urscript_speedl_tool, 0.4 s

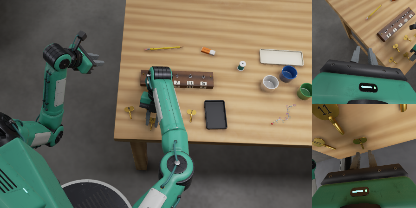R -5 1173 425, -14 82 -56, 97 0 -25, 24. L -214 1060 641, 50 76 41, 63 1 -78, 25. Camera 1212, 1 92 40, 100 -1 0

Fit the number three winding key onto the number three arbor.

speedl(in_tool([0.007, -0.003, 0.007, -0.03, 0.00, -0.04]), a=5) # right
rq_move(199) # right
speedl(in_tool([0.000, 0.000, 0.000, 0.00, 0.00, 0.00]), a=5) # left
rq_move(198) # left
